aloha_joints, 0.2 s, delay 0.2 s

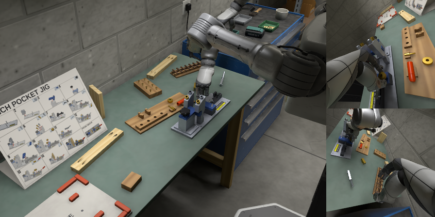R joints 59 88 -66 98 120 -49 -44, 609 -457 1057, 0 0 -100, 57 82 0, 51, tips 13 17 134, 25 85 136, 7 85 135, -11 44 71. L joints 98 -1 -121 54 -60 90 -8, 527 -67 923, 0 0 -100, 33 -95 0, 13, tips 15 -31 134, 17 -70 136, 7 -48 67, -11 -47 60. Torso joints 818. Base. Camera -51 1103 1806, 45 -67 -59, -83 -55 0
[1.709, -0.017, -2.108, 0.950, -1.051, 1.565, -0.138, 0.12, 0.015, -0.031, 0.134, 0.017, -0.070, 0.136, 0.007, -0.048, 0.067, -0.011, -0.047, 0.060, 1.029, 1.536, -1.156, 1.706, 2.097, -0.849, -0.767, 0.50, 0.013, 0.017, 0.134, 0.025, 0.085, 0.136, 0.007, 0.085, 0.135, -0.011, 0.044, 0.071, 0.818, 0.000, 0.000, 0.000]

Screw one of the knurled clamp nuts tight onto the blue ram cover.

[1.571, 0.077, -2.027, 0.821, -0.777, 1.583, 0.385, 0.18, 0.014, -0.026, 0.134, 0.016, -0.075, 0.135, 0.007, -0.047, 0.072, -0.011, -0.045, 0.065, 1.029, 1.536, -1.156, 1.707, 2.097, -0.849, -0.766, 0.49, 0.013, 0.016, 0.134, 0.025, 0.085, 0.136, 0.007, 0.085, 0.135, -0.011, 0.044, 0.071, 0.818, 0.000, 0.000, 0.000]
